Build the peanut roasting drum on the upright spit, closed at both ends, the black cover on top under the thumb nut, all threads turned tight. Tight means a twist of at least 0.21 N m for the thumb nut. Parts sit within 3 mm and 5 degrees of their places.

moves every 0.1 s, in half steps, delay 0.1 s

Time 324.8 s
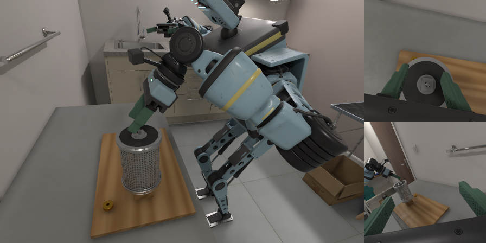C531 R471525509461506408409509540110e547536611 L473561347442581488479500598055e568552326

L440536409502554504500
L441546417502556504500
L449560437501554506500
L457576457501554506500
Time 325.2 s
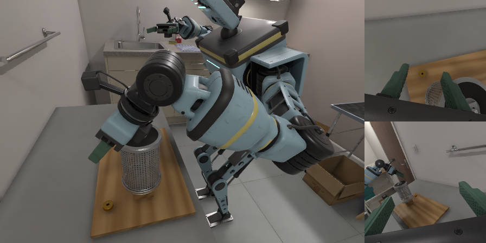C531 R471525509461506408409509540110e547536611 L460568327441579515522499597055e563555327

L464588472500554503500
L473606496500552503500
L483622520499550504500
L495626538499544504500
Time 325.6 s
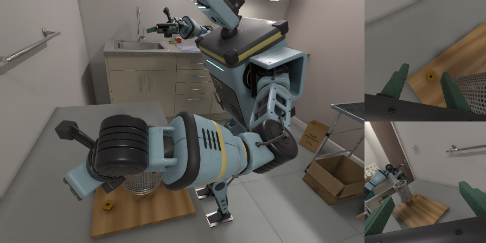C531 R470525509461506408409509540110e548536611 L453588323450578538558498581055e551561332

L500616549500538503500
L503600548500530503500
L503582541499524502500
L505560528500518500500
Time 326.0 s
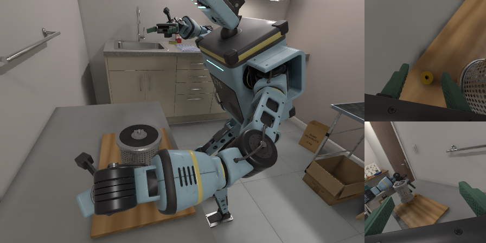C531 R471525509461506408409509540110e548536611 L453612333459577550578500563055e546571337

L503540520500512500500
L503518510
hold
hold
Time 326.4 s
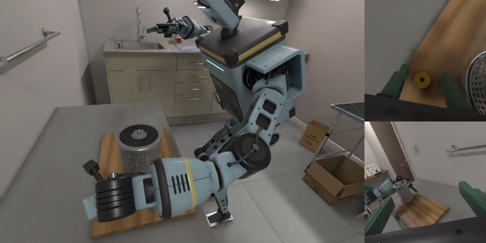C531 R471525509461506408409509540110e547536611 L453619336463577553582500557055e544575339

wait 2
L498502499
L498510499
L498520499
L500526500
